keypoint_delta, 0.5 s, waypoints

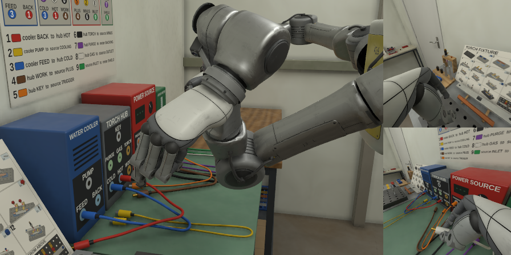R 37 279 1280, 21 80 -57, -95 3 -31, 1, tips 17 39 134, 17 63 135, 7 49 67, -11 47 60. L -55 211 510, -31 91 28, 62 -3 78, 16, tips 15 -28 134, 16 -74 135, 7 -47 80, -11 -44 71. Base. Camera 507, 0 27 96, 100 0 0

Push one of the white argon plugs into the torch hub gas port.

R483494460442501486449501501t505538480i508462478m500499500r500500500 L500500500503500503497501496t500501500i500500500m500500500r500500499 B500500500
